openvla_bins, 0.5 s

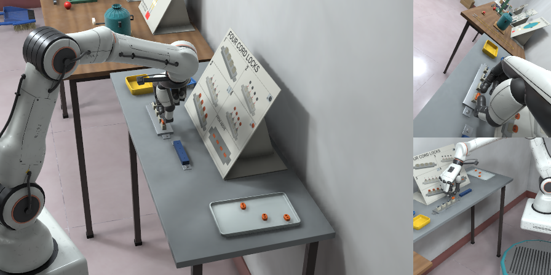R -128 -60 1976, -1 84 55, -28 -53 80, 0, tips 24 52 155, 26 81 157, 9 61 105, -14 57 94, -30 56 84. Base. Camera 1077, 1 -84 -55

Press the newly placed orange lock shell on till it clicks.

128 133 131 128 128 128 0 128 129 127 128 127 127 128 128 126 128 128 126 128 128 127 128 128 128
